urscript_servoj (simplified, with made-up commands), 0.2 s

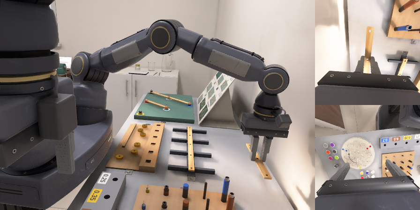R joints 16 -10 -15 113 -21 67 -25, 268 -422 255, 0 0 -100, 0 100 0, 110. L joints -27 75 -23 39 3 73 109, 637 -5 101, 0 0 -100, -100 -1 0, 17. Torso joints 531. Base. Camera 418 -607 430, -12 94 -31, 99 13 4
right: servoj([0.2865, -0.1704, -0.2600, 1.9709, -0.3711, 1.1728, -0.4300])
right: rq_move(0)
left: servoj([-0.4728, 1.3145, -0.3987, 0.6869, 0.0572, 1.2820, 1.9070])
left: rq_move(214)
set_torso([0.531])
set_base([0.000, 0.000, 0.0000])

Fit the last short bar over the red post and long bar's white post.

left: servoj([-0.4777, 1.1485, -0.4083, 0.9944, 0.0362, 1.1326, 1.8245])
left: rq_move(255)
set_base([0.000, 0.000, -0.0001])
